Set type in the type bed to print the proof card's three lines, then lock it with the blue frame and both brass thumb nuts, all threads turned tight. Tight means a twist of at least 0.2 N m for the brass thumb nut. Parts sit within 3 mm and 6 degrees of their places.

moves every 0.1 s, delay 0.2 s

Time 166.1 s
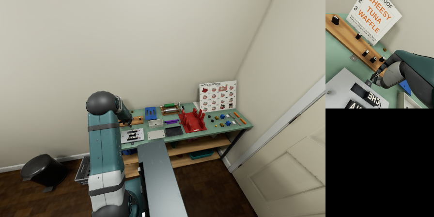C541 R427682405501600500481500598004t515533624i516560626m506544570e446560324 E395541

R500500500500500500500
R500500500
R500500499
R501501495497500499500
R502502490494500499500
R503504486492501499500
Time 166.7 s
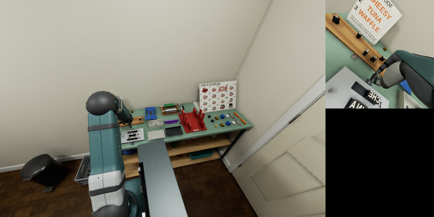C541 R428682403501600498481502598004t515533624i516560626m506544570e446559324 E395541

R503506484490501499500
R502507487492500498500
R502507491494500499500
R501507495
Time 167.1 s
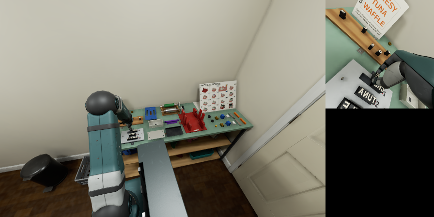C541 R429685397503599486481514597004t515533624i516560626m506544570e446559323 E395541

R500506499499500500500t502504499
R500505500
R500504500
hold
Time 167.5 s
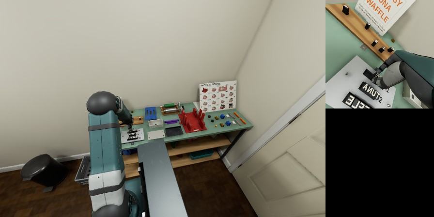C541 R429687396504598483482518597004t516533624i516560626m506544570e446560325 E395541

R500500501
R500500502
R500501502501500500500
R500501500504500501500t499504499
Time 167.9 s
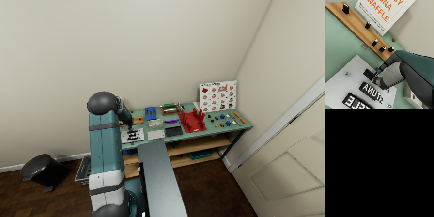C541 R429688396504598483482518597004t516533624i516560626m506544570e446561325 E395541

R500500497507500501500
R501501496509500501500
R501502496509500502500
R502502497507500501500
